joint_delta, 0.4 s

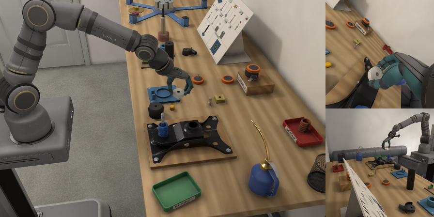R joints -33 25 -40 98 32 28 -20, 580 13 189, 1 1 -100, 100 -4 1, 34, tips 13 13 105, 20 60 105, 5 59 106. Torso joints 571. Base. Camera 396 -820 817, 11 76 -64, 99 -15 -1

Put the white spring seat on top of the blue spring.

R504374463674460432456485t500514498i499494499m500492498 B500500500
